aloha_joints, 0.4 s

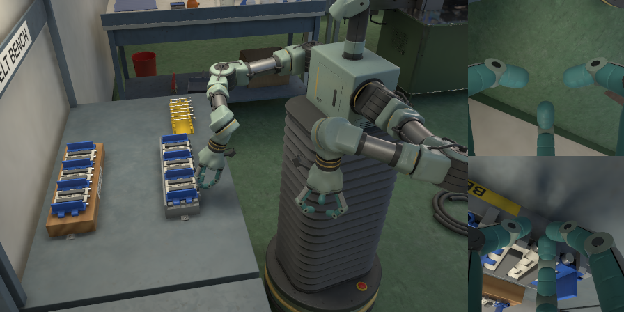R joints 87 5 -96 83 -143 99 150, 575 33 50, 34 -6 -94, 16 99 0, 10, tips 0 -25 146, 9 4 147, -4 4 145. L joints 123 79 -108 119 -121 124 -128, 359 419 192, 0 0 -100, -58 -81 -1, 36, tips 0 26 132, 23 -13 132, -22 -13 132. Torso joints 369. Base. Camera 847 1094 942, -28 -77 -58, -94 35 -1
[2.145, 1.379, -1.883, 2.081, -2.115, 2.158, -2.242, 0.25, 0.000, 0.026, 0.132, 0.023, -0.013, 0.132, -0.022, -0.013, 0.132, 1.513, 0.090, -1.678, 1.447, -2.500, 1.733, 2.611, 0.07, 0.000, -0.025, 0.146, 0.009, 0.004, 0.147, -0.004, 0.004, 0.145, 0.369, 0.000, 0.000, 0.000]

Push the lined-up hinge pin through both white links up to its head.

[2.142, 1.374, -1.884, 2.076, -2.113, 2.155, -2.241, 0.25, 0.000, 0.027, 0.132, 0.023, -0.013, 0.132, -0.022, -0.013, 0.133, 1.511, 0.091, -1.678, 1.436, -2.501, 1.726, 2.604, 0.13, 0.000, -0.025, 0.147, 0.007, 0.004, 0.146, -0.019, 0.005, 0.150, 0.369, 0.000, 0.000, 0.000]
